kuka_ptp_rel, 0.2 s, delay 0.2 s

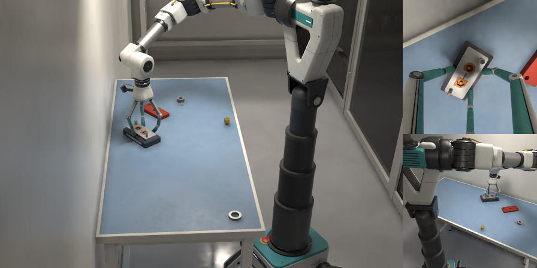R joints 68 65 -95 83 -97 64 7, 486 -400 885, 0 0 -100, -97 -23 0, 70, tips 0 -50 199, 32 20 199, -32 20 199. Torso joints 527. Base. Camera 1282 1504 2113, -42 -75 -52, -88 48 1

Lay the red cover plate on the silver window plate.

GRIP(91.1)
SET_thumb({thumb_x 0.0, thumb_y 3.9, thumb_z 0.0})
SET_index({index_x -1.2, index_y -1.0, index_z 0.2})
